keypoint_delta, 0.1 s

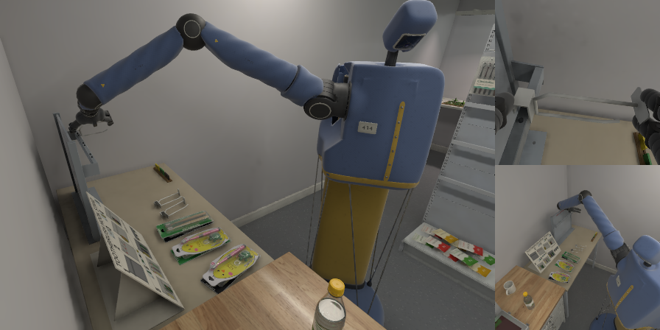R -721 392 1229, -45 55 70, 78 -15 61, 136, tips 0 -81 178, 15 79 179, -15 76 179. Base. Camera 1582, 1 43 90, 100 -2 0

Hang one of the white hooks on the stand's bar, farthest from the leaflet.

R499509499511498508488503490t500528503i500477503m500481502 B500500500
